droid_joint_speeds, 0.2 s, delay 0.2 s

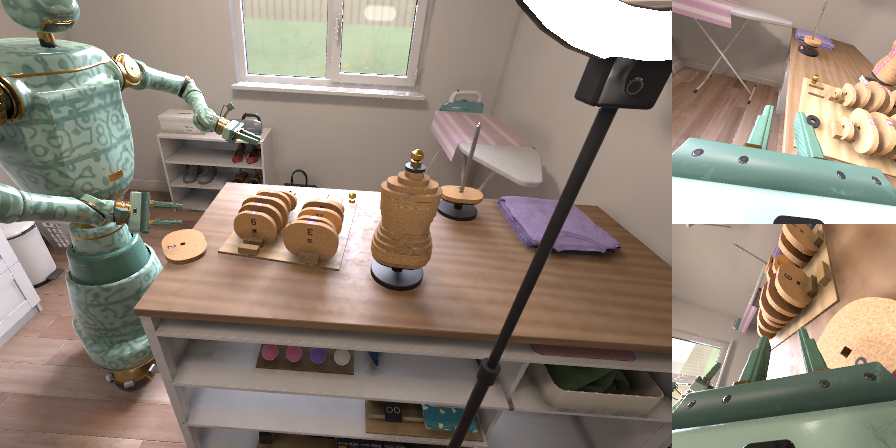R joints 76 53 -125 122 -36 -63 8, 458 -140 907, 83 52 -21, 20 -64 -74, 37. L joints 24 73 -46 129 4 -67 -71, 505 357 975, 93 12 -34, 13 -99 1, 29. Torso joints 332. Base. Camera 1053 -909 1443, -14 84 -53, 98 19 5

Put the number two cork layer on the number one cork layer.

[-0.17, 0.22, -0.02, -0.41, -1.42, 0.16, 1.69, 0.66, 0.00, 0.00, 0.00, -0.01, 0.00, 0.01, 0.00, 0.74, 0.000, 0.000, 0.000, 0.00]
